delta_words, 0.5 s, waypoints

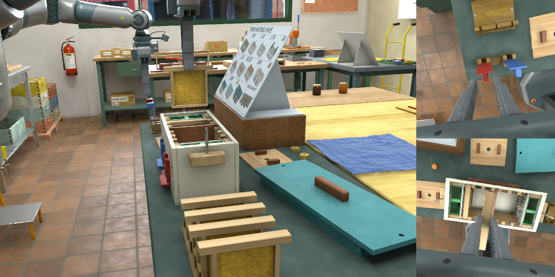R -54 106 1003, 0 100 -1, 19 -1 -98, 16. L -241 249 1474, 0 100 0, 19 0 -98, 36. Base. Camera 393, -1 29 96, 100 3 0

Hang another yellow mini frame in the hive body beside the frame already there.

R left 5 down 29 away 32 tipaway 0 close 6 L right 0 tipaway 0 B500500500
